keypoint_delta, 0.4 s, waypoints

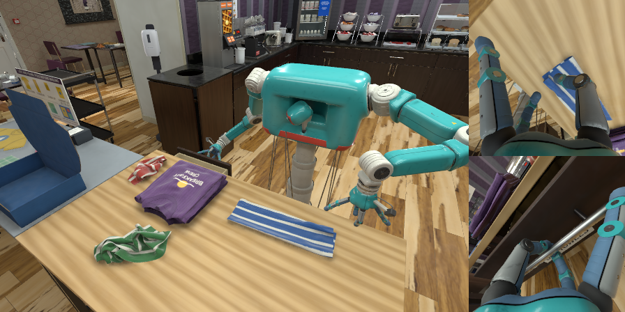R -190 869 1290, -52 20 -83, 12 98 17, 0, tips 0 1 119, 97 0 107, 0 9 122, -90 0 113. L 389 631 571, 0 100 1, -34 0 -94, 33, tips 0 23 123, 91 0 113, 0 -23 123, -96 0 108. Base. Camera 1590, -1 55 84, 100 2 0

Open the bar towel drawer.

R508498517499504500500504501t500514489i495500505m500470474r505500504 L500500501502499504499499495t500500500i504500497m500500500r500500500 B500500500
